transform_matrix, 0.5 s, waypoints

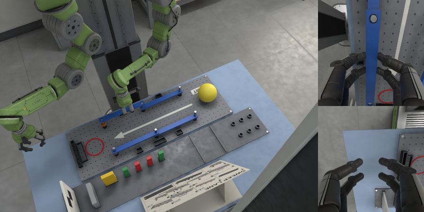R 258 -533 141, 0 0 -100, -1 100 0, 32, tips 18 -24 146, 18 24 147, -18 24 146, -18 -25 147. L 236 -82 76, -1 -1 -100, 100 1 -1, 17, tips 18 18 146, 18 -16 146, -18 -16 146, -18 18 146. Base. Camera 1010 -188 1325, -49 18 -85, 42 91 -5
right matrix: -1.000 -0.005 0.001 0.258 -0.005 1.000 0.000 -0.533 -0.001 0.000 -1.000 0.141; gripper: 0.032; thumb: 0.018 -0.024 0.146; index: 0.018 0.024 0.147; middle: -0.018 0.024 0.146; ring: -0.018 -0.025 0.147
left matrix: -0.010 1.000 -0.012 0.236 1.000 0.010 -0.006 -0.082 -0.006 -0.012 -1.000 0.076; gripper: 0.017; thumb: 0.018 0.018 0.146; index: 0.018 -0.016 0.146; middle: -0.018 -0.016 0.146; ring: -0.018 0.018 0.146
base: 0.000 0.000 0.000

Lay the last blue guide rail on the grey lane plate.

right matrix: -1.000 -0.005 0.001 0.258 -0.005 1.000 -0.002 -0.533 -0.001 -0.002 -1.000 0.141
left matrix: -0.010 1.000 -0.012 0.236 1.000 0.010 -0.006 -0.082 -0.006 -0.012 -1.000 0.047; gripper: 0.003; thumb: 0.018 -0.007 0.133; index: 0.018 0.020 0.126; middle: -0.018 0.019 0.126; ring: -0.018 -0.017 0.126
